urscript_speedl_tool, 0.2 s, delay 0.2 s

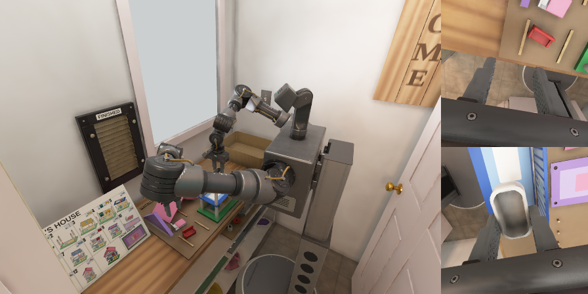R -18 666 954, 1 100 1, -84 1 55, 35. L -212 682 682, 0 100 0, 59 -1 81, 46. Base. Camera 924, -1 48 88, 100 1 0

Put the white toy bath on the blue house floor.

speedl(in_tool([0.018, -0.002, 0.210, 0.00, 0.00, 0.00]), a=5) # right
rq_move(186) # right
speedl(in_tool([0.000, 0.000, 0.000, 0.00, 0.00, 0.00]), a=5) # left
rq_move(148) # left
set_base([0.000, 0.000, 0.00])
